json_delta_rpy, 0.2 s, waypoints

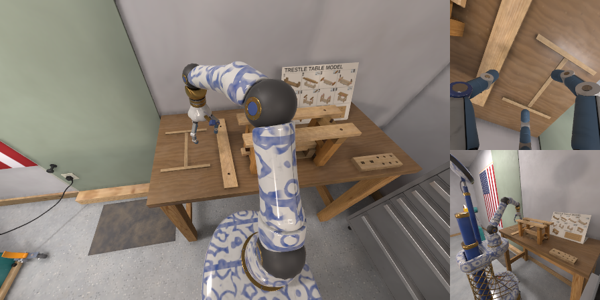R 544 164 130, -1 -1 -100, 2 100 -1, 98, tips 0 -57 146, 49 29 147, -49 29 147. Base. Camera 16 140 642, 63 -9 -77, -14 -99 0

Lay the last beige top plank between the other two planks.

{"arm": {"position": {"x": -0.8, "y": -38.5, "z": -42.9}, "rotation": {"roll": 0.2, "pitch": -0.4, "yaw": -0.2}, "thumb": {"thumb_x": 0.0, "thumb_y": -0.9, "thumb_z": -0.1}, "index": {"index_x": -0.1, "index_y": 0.1, "index_z": 0.2}, "middle": {"middle_x": -0.1, "middle_y": 0.5, "middle_z": -0.8}}, "base": {"forward": 0.1, "left": 0.5, "turn_left": 0.0}}
